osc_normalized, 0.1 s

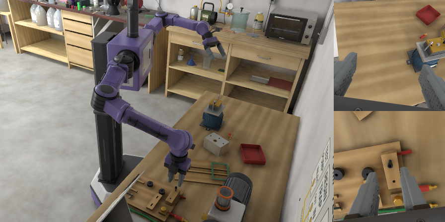R 400 -612 97, 0 0 -100, 95 -31 0, 34. L 524 262 333, 57 -51 -64, -66 -75 0, 94. Base. Camera 451 -1417 934, -11 84 -53, 98 17 6

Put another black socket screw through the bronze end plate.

[0.005, -0.003, -0.038, -0.003, -0.005, 0.000, 0.45, 0.000, 0.000, 0.000, 0.000, 0.000, 0.000, -1.00, 0.000, 0.000, 0.000]
